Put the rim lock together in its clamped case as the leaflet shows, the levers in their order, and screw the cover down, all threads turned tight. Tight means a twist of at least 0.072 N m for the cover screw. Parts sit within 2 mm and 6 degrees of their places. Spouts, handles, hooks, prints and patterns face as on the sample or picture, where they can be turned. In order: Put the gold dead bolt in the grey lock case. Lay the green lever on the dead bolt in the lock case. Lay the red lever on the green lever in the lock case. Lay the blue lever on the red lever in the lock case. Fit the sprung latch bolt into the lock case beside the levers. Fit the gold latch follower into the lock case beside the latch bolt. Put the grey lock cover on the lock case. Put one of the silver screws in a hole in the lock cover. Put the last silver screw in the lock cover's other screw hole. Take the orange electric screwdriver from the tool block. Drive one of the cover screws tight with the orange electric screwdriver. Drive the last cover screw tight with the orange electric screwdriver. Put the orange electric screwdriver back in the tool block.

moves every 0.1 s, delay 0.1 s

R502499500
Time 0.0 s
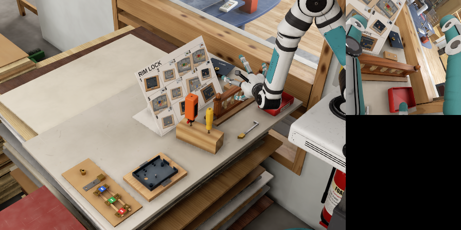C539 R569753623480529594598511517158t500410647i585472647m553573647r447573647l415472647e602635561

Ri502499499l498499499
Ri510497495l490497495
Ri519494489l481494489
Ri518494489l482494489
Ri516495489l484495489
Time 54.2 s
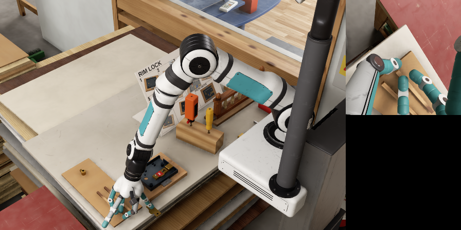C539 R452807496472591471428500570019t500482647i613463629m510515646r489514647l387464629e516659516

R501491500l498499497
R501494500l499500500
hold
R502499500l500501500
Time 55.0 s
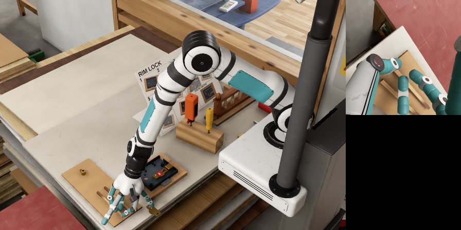C539 R452804496471591470429500570019t500482647i613463629m510515646r489514647l386463628e517657516

R525484495510504500500
R533489495515507500500
R535495495517508501500
R534500496518507501500
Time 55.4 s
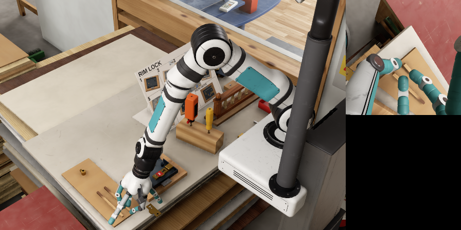C539 R461799495469594484433490573019t500482647i613463629m510515646r489514647l387463629e525648511

R533505497518505502500
R532508497519505502500
R528509497519504504500
R526509498519502505500
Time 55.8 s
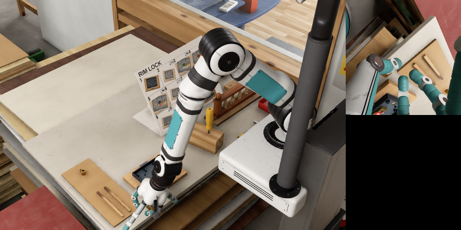C539 R474800494466593512440469574019t500482647i613463629m510515646r489514647l387463629e529646498

R523510498518501506500
R521511498518501507500
R518512498518500508500
R516513498517499508500
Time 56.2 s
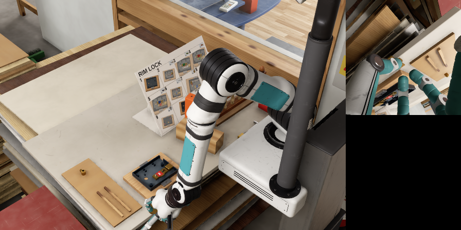C539 R483804494459583537446445564019t500482647i613463629m510515646r489514647l387463629e530653483

R514514499516498509500
R513514500516498511500
R511514501515498512500
R508515502514498512500
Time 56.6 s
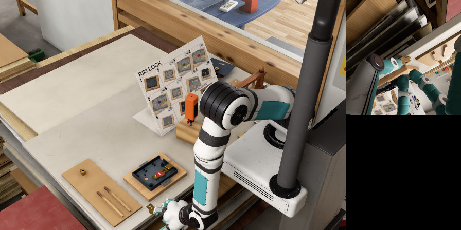C539 R489809494447565554454424547019t500482647i613463629m510515646r489514647l387463629e530667467

R503516505511499509500
R499516508507501507500
R495511510502503504500
R493505510500504502500
